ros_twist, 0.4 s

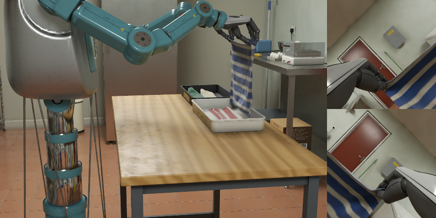R 706 -138 317, 55 3 -84, 84 3 55, 0, tips 15 44 123, 20 53 126, 4 50 124. L 703 147 317, 55 -1 -84, -84 2 -55, 0, tips 13 -42 125, 21 -51 126, 5 -51 125. Base. Camera 182 -1776 437, 12 97 -21, 99 -12 -1

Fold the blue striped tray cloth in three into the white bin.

right_twist: {linear: {x: 0.000, y: 0.000, z: 0.000}, angular: {x: 0.00, y: 0.00, z: 0.00}}
right_gripper: {position: 0.000}
right_thumb: {thumb_x: 0.000, thumb_y: 0.000, thumb_z: 0.000}
right_index: {index_x: 0.000, index_y: 0.000, index_z: 0.000}
right_middle: {middle_x: 0.000, middle_y: 0.000, middle_z: 0.000}
left_twist: {linear: {x: 0.000, y: 0.000, z: 0.000}, angular: {x: 0.00, y: 0.00, z: 0.00}}
left_gripper: {position: 0.000}
left_thumb: {thumb_x: 0.000, thumb_y: 0.000, thumb_z: 0.000}
left_index: {index_x: 0.000, index_y: 0.000, index_z: 0.000}
left_middle: {middle_x: 0.000, middle_y: 0.000, middle_z: 0.000}
cmd_vel: {linear: {x: 0.000, y: 0.000}, angular: {z: 0.000}}
